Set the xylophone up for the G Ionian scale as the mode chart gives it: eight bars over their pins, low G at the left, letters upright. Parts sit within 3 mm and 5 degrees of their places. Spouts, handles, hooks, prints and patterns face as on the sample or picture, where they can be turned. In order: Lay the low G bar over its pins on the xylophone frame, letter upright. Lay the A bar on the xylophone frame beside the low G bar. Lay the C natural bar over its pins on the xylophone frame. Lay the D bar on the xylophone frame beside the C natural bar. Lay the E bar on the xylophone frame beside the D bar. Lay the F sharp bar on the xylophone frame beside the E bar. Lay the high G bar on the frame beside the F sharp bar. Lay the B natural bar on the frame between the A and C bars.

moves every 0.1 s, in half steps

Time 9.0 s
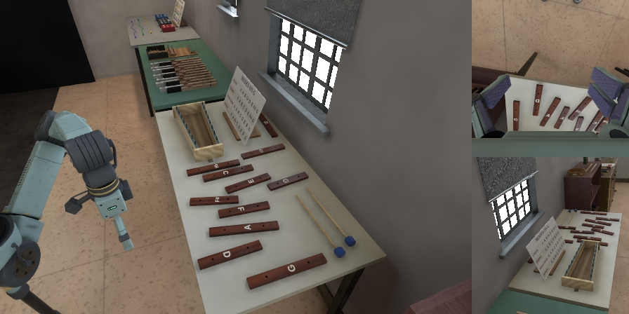C538 R430639360500600500451500587120e371606423

hold
B502502500
B506506500
B512511500
B519517500
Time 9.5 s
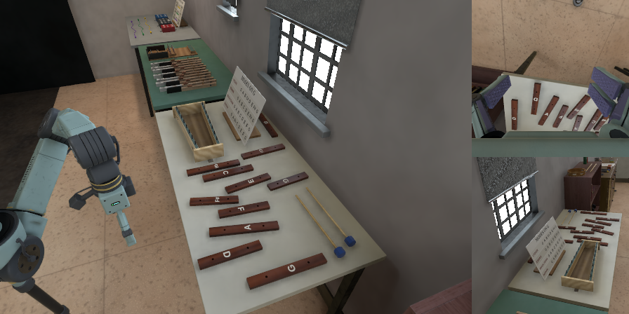C538 R431639364500600500451500587120e372606426

B525522500
B530527500
B534531500
B539536500
B542539500
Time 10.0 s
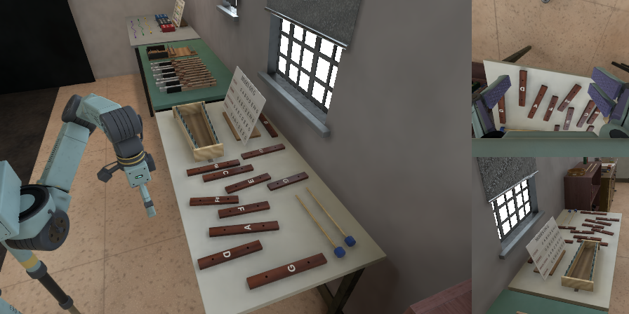C538 R438639384500600500451500587120e379606447

B545541500
B547542501
B547542501
B547543500
B547543500
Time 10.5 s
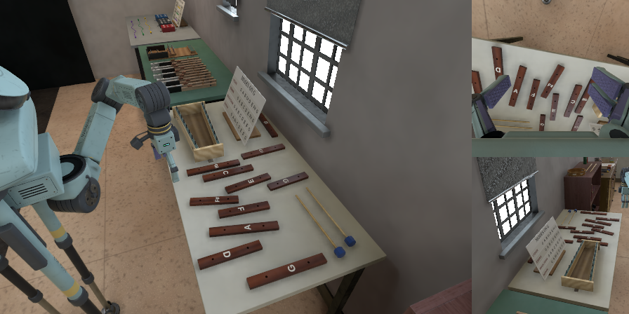C538 R448639416500600500451500587120e390606479

B545541500
B543539500
B540537500
B536533500
B531528500
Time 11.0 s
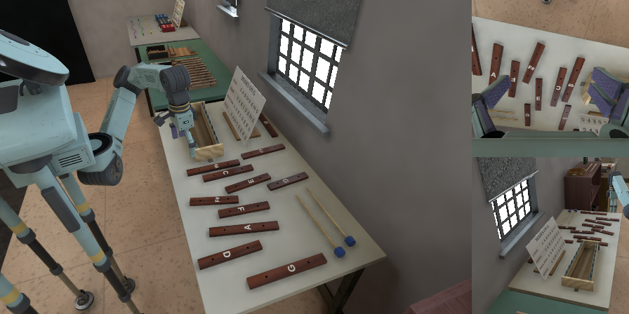C538 R457639445500600500450500587120e399606507

B526523500
B520519500
B514513500
B508507500
hold
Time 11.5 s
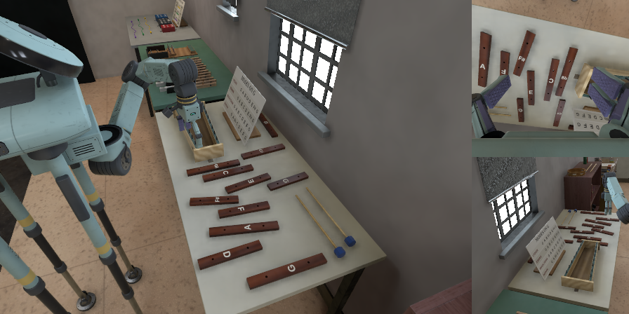C538 R462639458500600500451500587120e403606520

hold
hold
hold
hold
R505504493500500500460
R516510483500502500460
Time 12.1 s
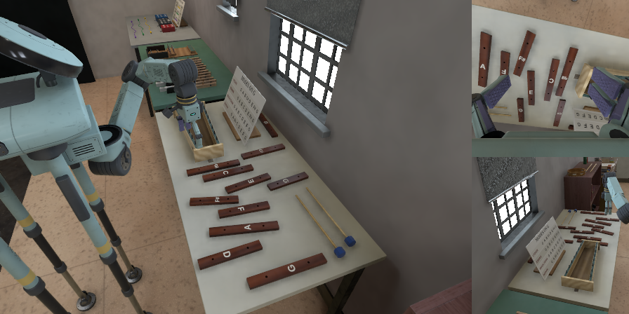C538 R462639457500600500450500587119e403606519

R529518467500502500460
R542524453500502500460e566500484
R555534435500504500460e594510479
R563540425500504500460e613524473
R566542421500504498461e615528463
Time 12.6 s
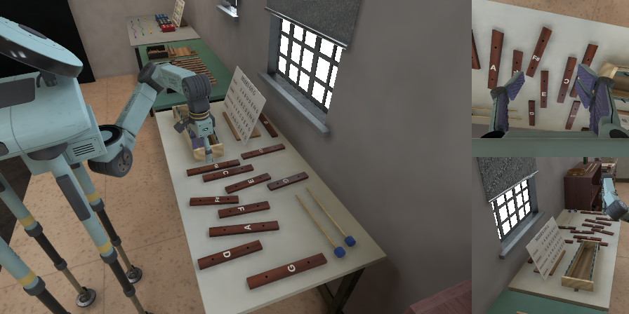C538 R474646443499600500453499588080e423607514

R569544418498506498500
R571544416498506498500
R571542418500504498500e593520439
R571542416500504498500e598538435
R573546416498506500500
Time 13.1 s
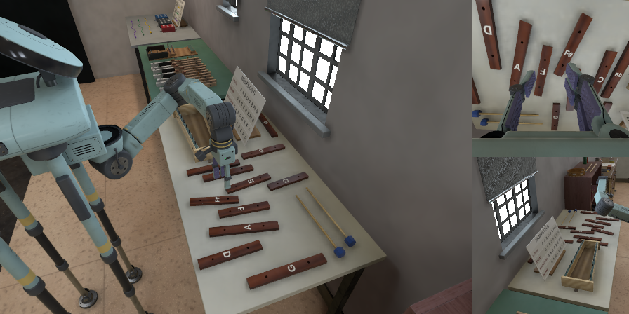C538 R492658421499600501457499590050e450614499

R571544418
R571544418498504498500
R571544418498506498500
R571544418498506498500
R571544418498504498500
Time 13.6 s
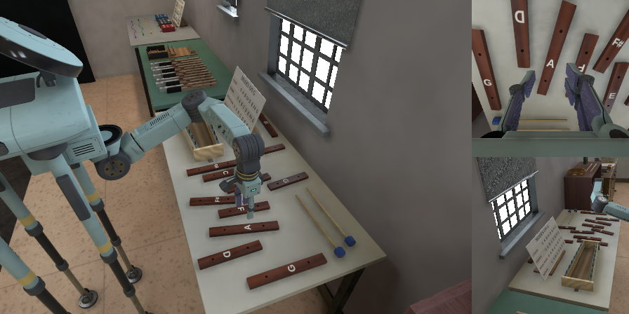C538 R511670399499600500461499592050e468620477

R571542420500504498500
R573544418500506498500
R573546416498506498500
R571544418498504498500e522522398
R568542422498504498500
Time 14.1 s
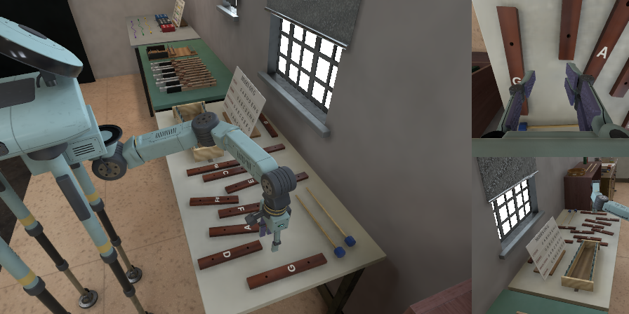C538 R529681378498600500465499594050e477628451

R562536431499504496500
R551532445498504498500
R536522462
R523514476
R512506490
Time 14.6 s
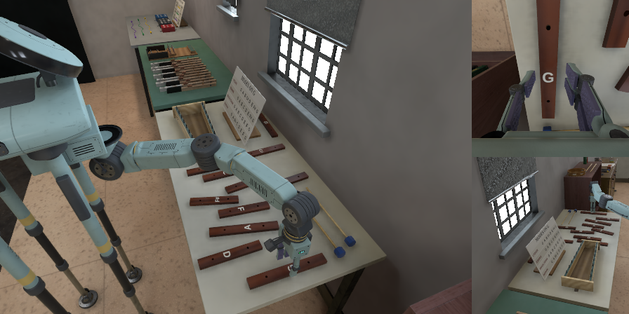C538 R540688364499600500468500595050e478634429

hold
R500500502500500498500
hold
hold
R500506500
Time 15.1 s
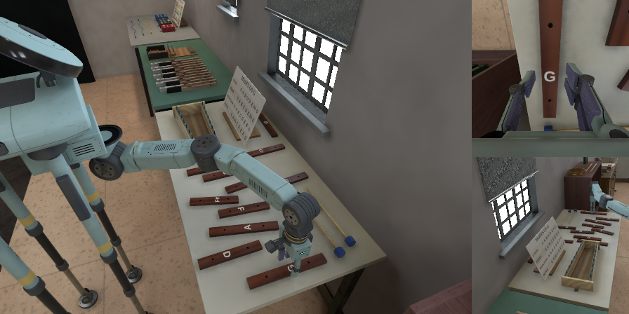C538 R541689364500600500468500595050e478634429

R500512498500502500500
R498522498
R498528498
R498526500
R500516500
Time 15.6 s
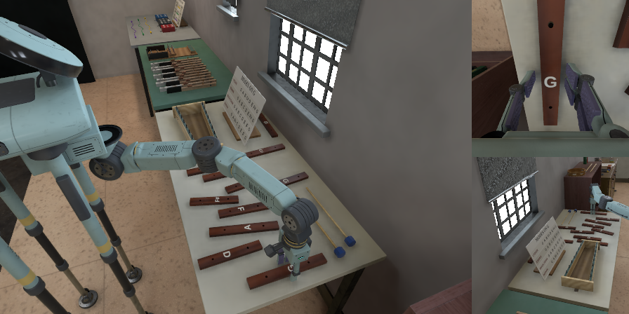C538 R540693364500600500469500595050e479636430

R500506500
hold
hold
hold
R500500500500500500460
R500500500500500500460
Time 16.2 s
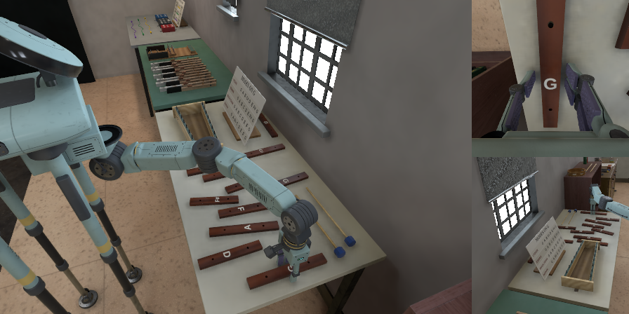C538 R540695364500600500469500595049e479637430

R500500500500500500460
R500500500500500500460
R500500500500500500462
hold
hold
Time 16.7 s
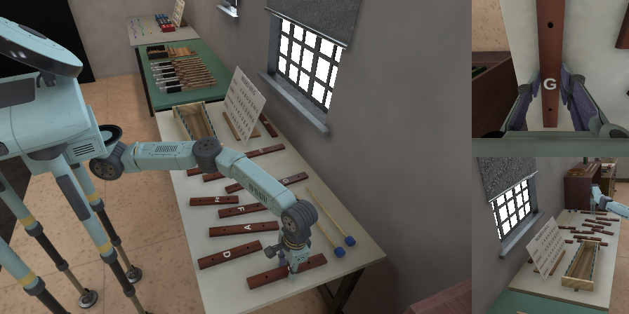C538 R540695364500600500469500595032e479637430

hold
hold
hold
R500496500
R500490500
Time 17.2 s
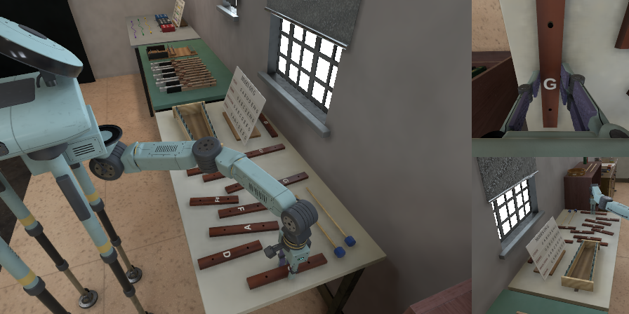C538 R540695364500600500469500595031e479637430

R500484500
R500482500
R500484500
hold
hold
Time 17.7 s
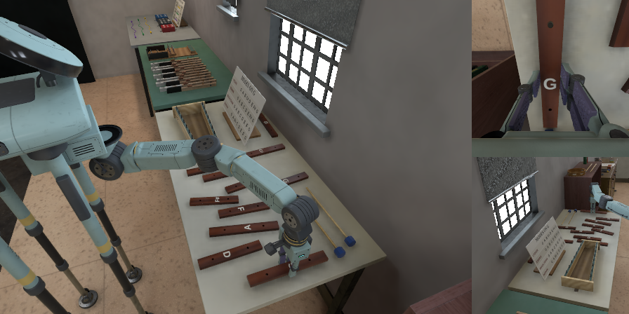C538 R540691364500600500469500595031e479635430

hold
hold
R497490507500496500500
R490478518500492500500
R482468541500484500500
R474464560500478500500
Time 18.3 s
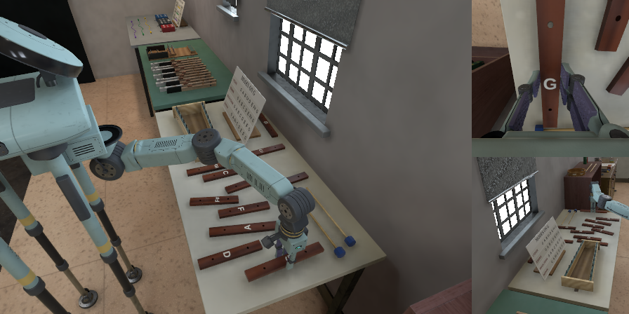C538 R538688368500600500463500593031e479632436

R466464581500470502500
R458472592500464502500
R454478599500460502500
R454482603500458502500
R454484603500460502500
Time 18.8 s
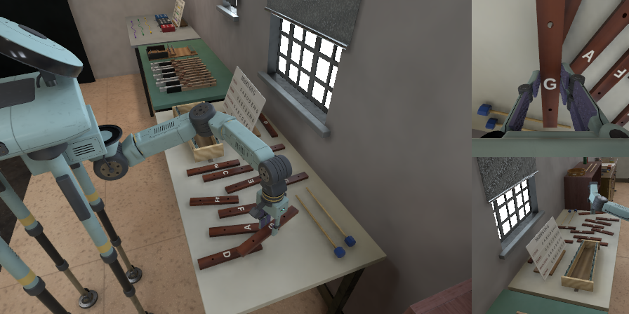C538 R527680394501600500432501574031e474624465

R456484601500460502500
R454482603502460502500e445466593
R454482601502460502500e442474587
R454484601500460502500e446502589
R455484605500458502500e442510589
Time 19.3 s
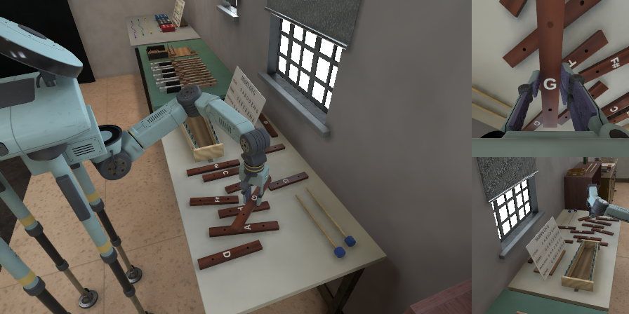C538 R514676421501600499410501545031e460619490

R456484603500460502500
R454484601502460502500
R454484601502460502500
R454484601500458502500
R456484603500458500500
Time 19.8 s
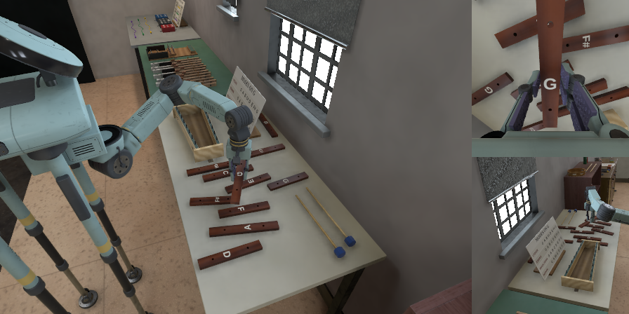C538 R504672445500600499401500513031e440617509

R456482603502460500500
R454484601502462502500
R454486603500460502500
R454490601500460500500
R456492599500460500500
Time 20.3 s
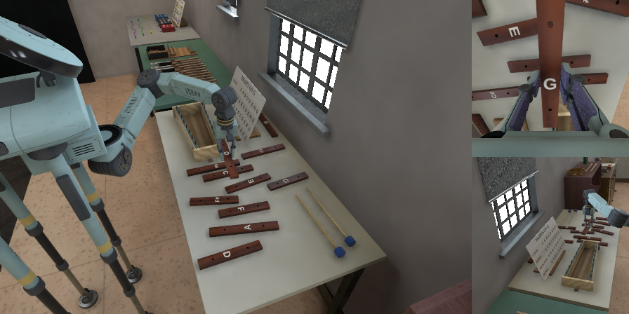C538 R490669475501600500404501473031e416616521

R456494601502460502500
R454498601502460502500
R454500603502458500500
R454500603500460500500
R454500599500462500500
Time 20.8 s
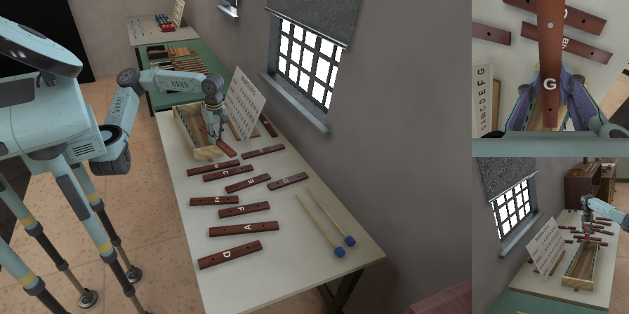C538 R479668502500600499420500440031e394616525

R454500601502460500500
R454498601502460500500
R456498601500460502500
R456500601500460500500
R454500601502460500500
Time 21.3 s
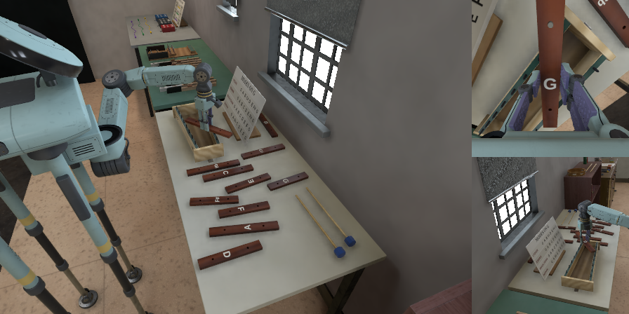C538 R467668528500600499447500415031e378618525

R454500603502460500500
R454500601502460500500
R454500603500460500500
R454498601500460500500
R454500601502458500500
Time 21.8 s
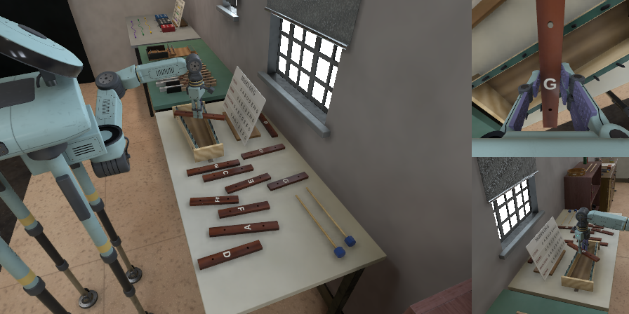C538 R454668556500600499482499402031e371619524

R456500599502460500500
R456500599502460500500
R454500601502460500500
R456500599502462500500
R459500594502464500500
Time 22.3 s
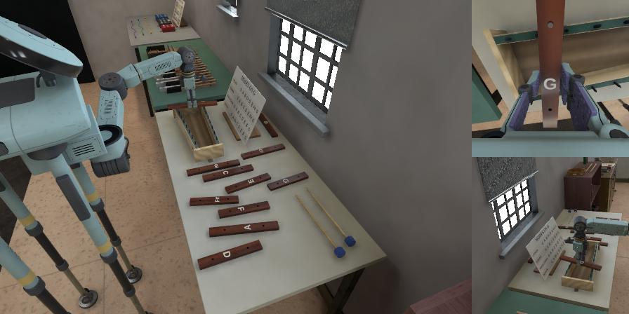C538 R442668582500600499518499402031e373621525

R466504579502468500500
R474506560502476500500
R485506536502486500500
R495506517502494500500
hold
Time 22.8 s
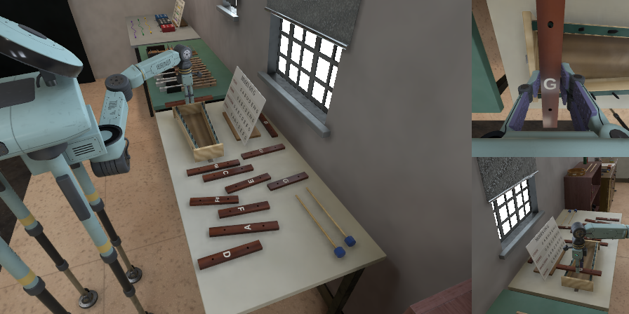C538 R437670593500600500533500406031e378623527

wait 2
R500498500
R500500500
R500504500
R500508500
R498510500
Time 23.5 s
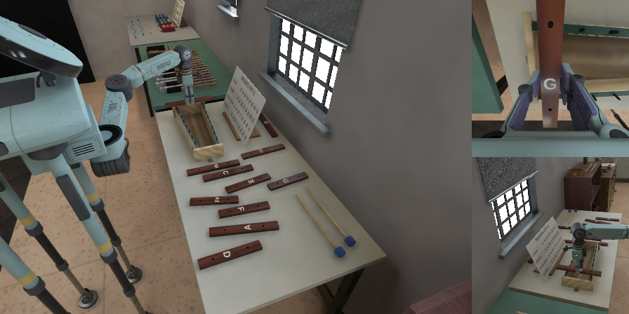C538 R437671593500600500533500406031e378624527

R498512500
R500512500
R500510500
R500510500
R500512500
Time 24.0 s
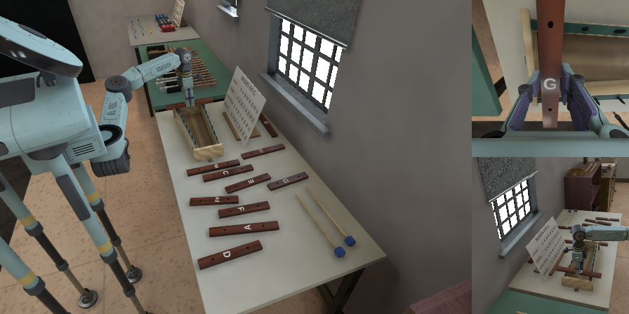C538 R437673593500600500533500406031e377625527

R500512500
R500510500
R500510500
R500512500
R500510500
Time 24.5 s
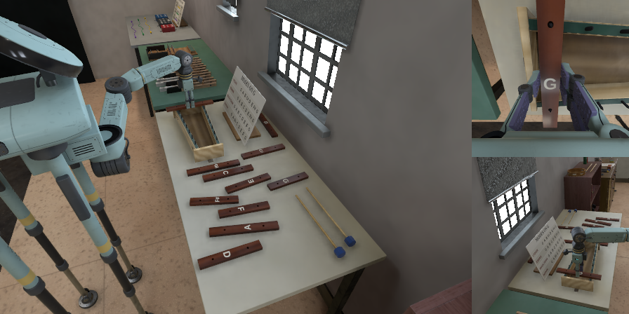C538 R437677593500600500533500406031e376626528

hold
hold
R500502500500500500510
R500502500500500500507
hold
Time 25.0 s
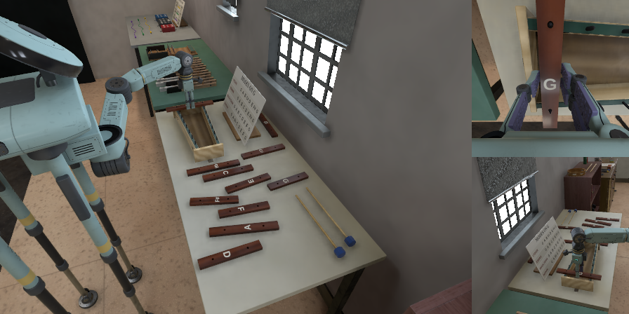C538 R437678593500600500533500406035e376627528

hold
R500496500
R500494500
R500484500
R500472498
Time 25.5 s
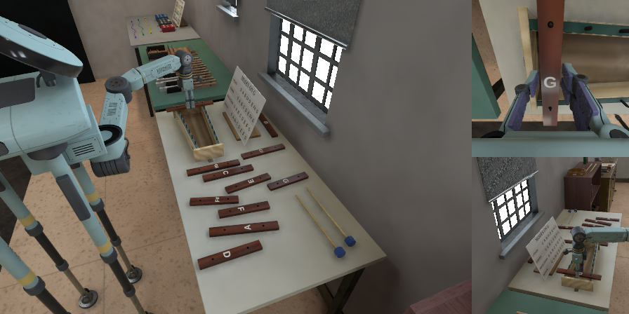C538 R437675593500600500533500406038e376626528

R505460493500504500500
R515452485500510500500
R518454479500512500500
R518466481500512500500
R513480486500510500500
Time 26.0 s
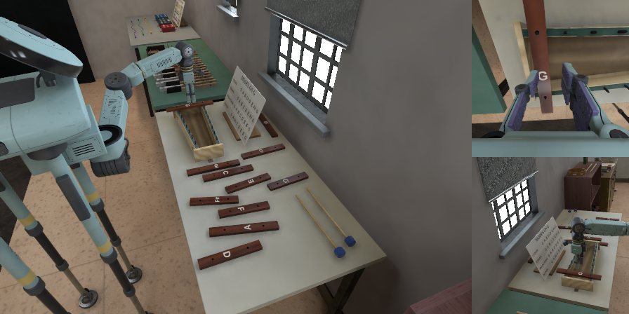C538 R441665589500600500525500403038e378621526

R507492493
hold
R500500500
hold
R503496493500504500512
R512490482500510500500
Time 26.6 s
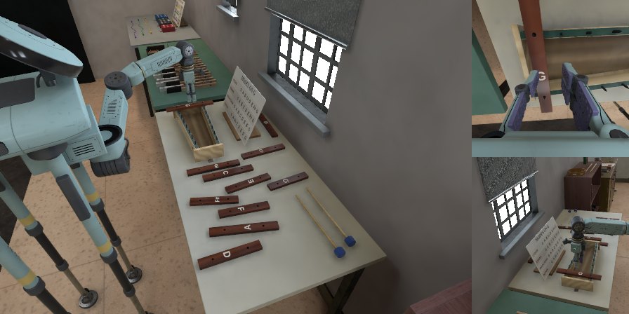C538 R442664588500600500523500403039e378620526

R521486463500520500500
R531486445500530500500
R538490432500536500500
R538496428500540500500
R537498426498540500500
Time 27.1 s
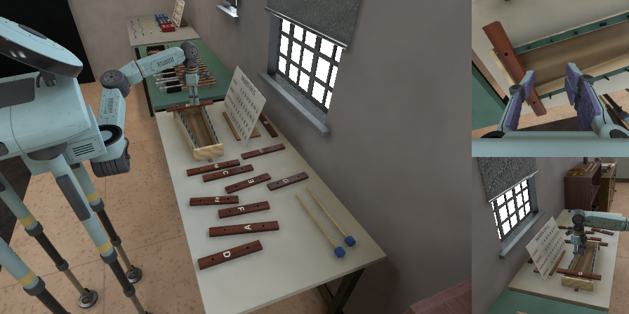C538 R450661574500600501496501400050e376618525

R536500421498540500500
R533500423498540500500
R533500423500540500500
R531500423500540500500e503492496
R532500421498540502500
